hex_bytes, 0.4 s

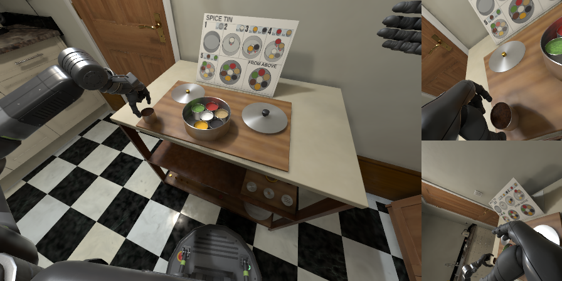R 322 48 266, -99 -11 5, 2 27 96, 96, tips 15 -12 123, 21 106 124, 4 106 125, -13 107 122, -28 104 102. L -266 353 435, 0 100 0, -20 0 -98, 42, tips 15 -7 125, 15 -86 125, 6 -43 74, -10 -40 66, -22 -39 59. Camera 429, -1 79 61, 100 2 0

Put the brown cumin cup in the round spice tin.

8008008008008008000008008008008008008008008008008008008008008008008078068E9800800800A938077C78008068518008008007F38008008008058007F3
